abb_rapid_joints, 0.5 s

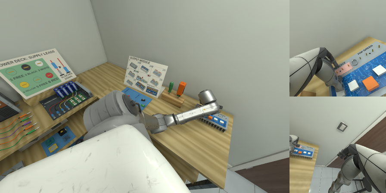R joints 95 49 -59 109 -108 96 -104, 560 -47 405, 0 0 -100, 100 0 0, 104, tips 9 -10 133, 25 112 135, 7 113 135, -11 113 131. L joints 28 13 -11 88 -5 -81 44, 724 292 54, 6 -4 -100, -90 -44 -4, 20, tips 15 -25 123, 17 -74 124, 7 -48 70, -11 -46 62. Torso joints 759. Base. Head 63 45. Camera 94 73 661, 32 63 -70, 89 -46 0
T_ROB_R: MoveAbsJ [94.6,49.3,-58.6,108.6,-108.5,96.4,-103.7], vmax, fine, tool0;
T_ROB_R: g_MoveTo 103.7;
T_ROB_R: Set_thumb [8.8,-9.9,133.1];
T_ROB_R: Set_index [24.9,112.2,134.9];
T_ROB_R: Set_middle [6.5,112.7,135.3];
T_ROB_R: Set_ring [-11.4,113.1,131.4];
T_ROB_L: MoveAbsJ [28.4,13.4,-10.6,88.1,-4.9,-80.7,43.6], vmax, fine, tool0;
T_ROB_L: g_MoveTo 19.9;
T_ROB_L: Set_thumb [15.4,-24.9,122.8];
T_ROB_L: Set_index [17.3,-74.0,124.0];
T_ROB_L: Set_middle [6.7,-48.0,69.6];
T_ROB_L: Set_ring [-11.1,-45.9,61.8];
Set_torso [759.1];
Set_base [0.0,0.0,0.0];
Set_head [62.9,44.6];

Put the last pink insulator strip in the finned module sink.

T_ROB_R: MoveAbsJ [94.6,49.3,-58.6,108.7,-108.5,96.5,-103.6], vmax, fine, tool0;
T_ROB_L: MoveAbsJ [23.4,13.7,-9.8,102.6,-5.0,-89.8,40.9], vmax, fine, tool0;
T_ROB_L: g_MoveTo 17.8;
T_ROB_L: Set_thumb [15.6,-26.5,122.9];
T_ROB_L: Set_index [16.9,-74.0,123.9];
T_ROB_L: Set_middle [6.7,-47.8,76.7];
T_ROB_L: Set_ring [-11.1,-44.3,68.6];
